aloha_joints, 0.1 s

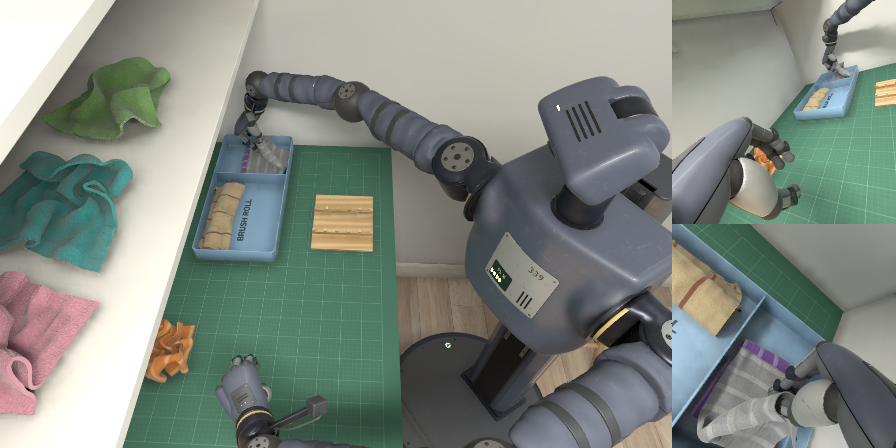R joints 60 83 -88 25 119 -60 -28, 277 -838 857, -32 17 -93, 75 -56 -35, 0, tips 14 39 125, 25 49 125, 8 52 126, -10 43 56, -22 41 51. L joints 94 3 -120 49 1 52 105, 586 -133 966, -23 -39 -89, -11 92 -37, 24, tips 14 -27 124, 24 -66 125, 7 -66 125, -10 -40 66, -22 -40 59. Torso joints 677. Base. Camera 630 231 1840, -32 -54 -78, -86 51 0
[1.640, 0.044, -2.088, 0.858, 0.015, 0.904, 1.833, 0.25, 0.014, -0.027, 0.124, 0.024, -0.066, 0.125, 0.007, -0.066, 0.125, -0.010, -0.040, 0.066, -0.022, -0.040, 0.059, 1.049, 1.451, -1.537, 0.440, 2.079, -1.039, -0.487, 0.00, 0.014, 0.039, 0.125, 0.025, 0.049, 0.125, 0.008, 0.052, 0.126, -0.010, 0.043, 0.056, -0.022, 0.041, 0.051, 0.677, 0.000, 0.000, 0.000]

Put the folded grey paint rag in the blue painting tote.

[1.640, 0.043, -2.089, 0.857, 0.015, 0.904, 1.833, 0.25, 0.015, -0.028, 0.124, 0.024, -0.067, 0.125, 0.007, -0.066, 0.125, -0.010, -0.040, 0.066, -0.021, -0.040, 0.058, 1.024, 1.442, -1.533, 0.434, 2.107, -1.001, -0.493, 0.00, 0.017, 0.056, 0.120, 0.022, 0.041, 0.122, 0.006, 0.043, 0.122, -0.010, 0.042, 0.056, -0.021, 0.041, 0.051, 0.677, 0.000, 0.000, 0.000]
